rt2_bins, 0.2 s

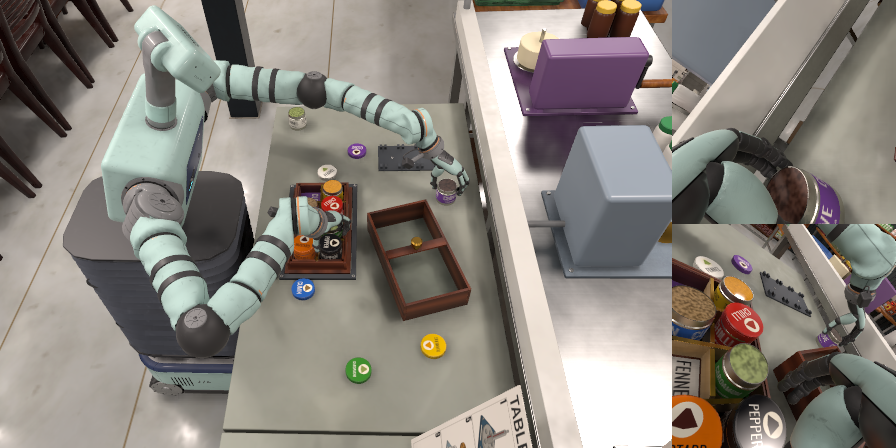R 471 -163 884, -2 2 -100, 71 71 0, 65, tips 12 0 104, 20 79 106, 5 77 105. L 764 36 844, 0 0 -100, -97 26 0, 50, tips 13 -8 105, 20 -72 106, 5 -69 106. Base. Camera 565 -943 1873, -6 64 -77, 100 4 -5

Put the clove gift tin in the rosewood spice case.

0 122 119 139 128 128 123 22 128 128 128 128 128 128 128 128 128 128 128 128 128 128 128 101 128 131 128 128 130 128 129 125 128 128 128 128
